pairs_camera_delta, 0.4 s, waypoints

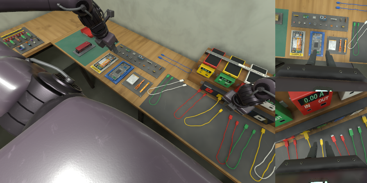R 490 80 628, 29 31 91, 57 71 -42, 25. L -129 -223 620, 21 26 94, 78 54 -33, 29. Base. Camera 1474, 0 -52 -85

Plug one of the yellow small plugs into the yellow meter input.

R: position x=+2 y=+36 z=+50 rotation rx=-0.8 ry=-1.6 rz=-2.1 grip=+9 | L: position x=+0 y=+0 z=+0 | base forward=+0 left=+0 turn_left=+0.0
